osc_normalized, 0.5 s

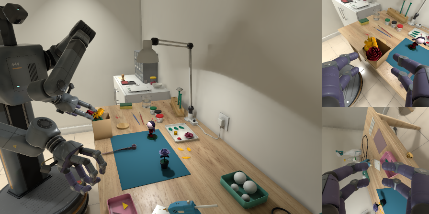R 855 -283 131, 86 2 -50, -50 -1 -86, 29, tips 22 -24 156, 22 24 156, -22 25 156, -22 -25 156. L 485 34 189, -1 76 -65, 100 1 0, 91, tips 22 55 176, 22 -55 176, -22 -55 176, -22 55 176. Camera 1266 -674 599, -41 84 -36, 90 44 1

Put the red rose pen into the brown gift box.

[0.000, 0.000, 0.000, 0.000, 0.000, 0.000, 0.61, 0.000, 0.000, 0.000, 0.000, 0.000, 0.000, 0.000, 0.000, 0.000, 0.000, 0.000, 0.000, -0.003, -0.153, 0.162, 0.000, 0.000, 0.000, -0.21, 0.000, 0.000, 0.000, 0.000, 0.000, 0.000, 0.000, 0.000, 0.000, 0.000, 0.000, 0.000]
